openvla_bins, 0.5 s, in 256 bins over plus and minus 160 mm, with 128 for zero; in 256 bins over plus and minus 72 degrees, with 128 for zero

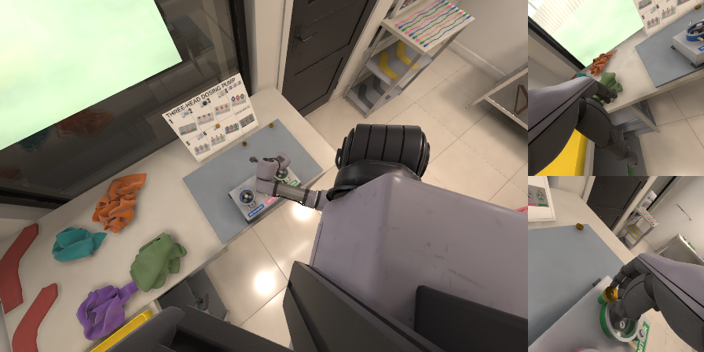R 64 -54 881, 1 32 95, 62 -75 25, 13, tips 8 33 123, 22 67 126, 5 55 122, -12 43 55, -28 40 51. L -164 459 596, 0 32 95, 78 60 -20, 96, tips 15 12 123, 26 -105 124, 5 -106 125, -16 -106 122, -40 -102 103. Base. Camera 1732, 0 -31 -95

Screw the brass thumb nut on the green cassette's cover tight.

128 128 128 128 128 128 111 132 118 129 128 133 128 128 147 130 128 127 134 129 126 134 128 128 128 128 128 128 255 128 128 128 128 128 128 128 128 128 128 128 128 128 128 128 128 128 128
